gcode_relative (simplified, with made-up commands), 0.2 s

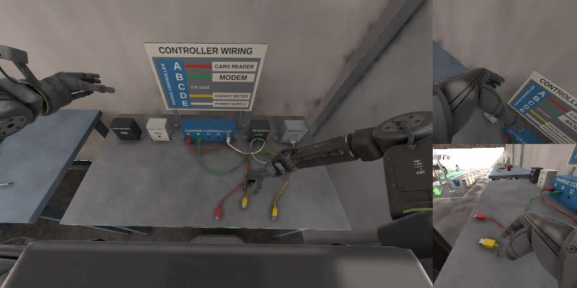R 328 -127 38, -61 24 -75, 38 92 -2, 12, tips 13 22 104, 13 55 105, 5 36 62, -8 34 55, -18 33 49. L 468 294 431, 62 -64 -45, -67 -73 11, 81, tips 13 10 103, 18 -89 104, 3 -89 105, -11 -90 102, -24 -88 86. Base. Camera 126 2 663, 57 1 -82, 2 -100 0

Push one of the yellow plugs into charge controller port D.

T1 G91 G1 X-12.5 Y5.8 Z-10.6 A-1.1 B0.2 C-1.8 S14.5
T1 M100 (index) -0.4 1.1 -0.5
